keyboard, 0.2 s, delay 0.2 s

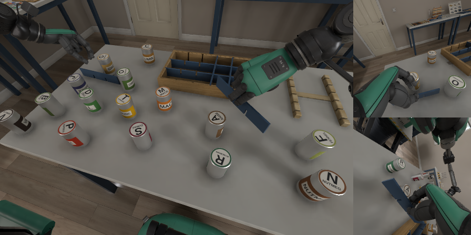R 151 302 292, -21 89 40, -88 1 -47, 0, tips 15 40 125, 24 55 125, 7 55 126, -10 43 56, -22 41 51. L -355 311 538, 42 90 -10, -25 1 -97, 17, tips 15 -31 125, 23 -62 125, 6 -63 125, -10 -40 66, -22 -39 59. Base. Head 17 43. Camera 1244, -4 79 61, 100 5 0

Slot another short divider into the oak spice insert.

R> a15 f3 w47 e8
